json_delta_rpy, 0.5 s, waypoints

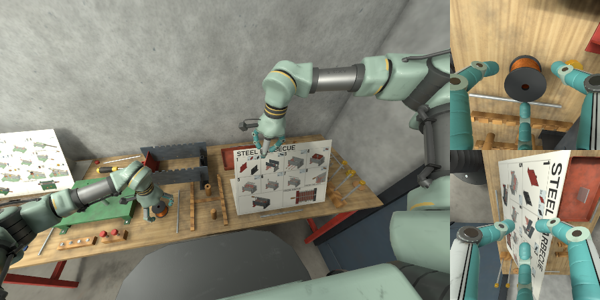R 461 -215 1127, 0 0 -100, 87 -49 0, 34, tips 0 -25 147, 22 13 146, -22 13 146. L 438 222 869, 0 0 -100, 77 64 0, 80, tips 0 48 147, 41 -24 147, -41 -24 147. Base. Camera 106 -13 1523, 68 -11 -72, -16 -99 0

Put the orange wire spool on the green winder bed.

{"right": {"position": {"x": -0.2, "y": -0.3, "z": 0.1}, "thumb": {"thumb_x": 0.0, "thumb_y": -0.4, "thumb_z": 0.1}, "index": {"index_x": 0.5, "index_y": 0.1, "index_z": 0.1}, "middle": {"middle_x": 0.0, "middle_y": 0.0, "middle_z": 0.1}}, "left": {"position": {"x": 0.1, "y": 0.3, "z": -7.5}, "rotation": {"roll": 0.0, "pitch": -0.2, "yaw": 0.1}, "grip": 0.50, "thumb": {"thumb_x": 0.0, "thumb_y": -5.0, "thumb_z": 0.0}, "index": {"index_x": -4.0, "index_y": 2.0, "index_z": 0.0}, "middle": {"middle_x": 4.0, "middle_y": 2.0, "middle_z": 0.0}}}
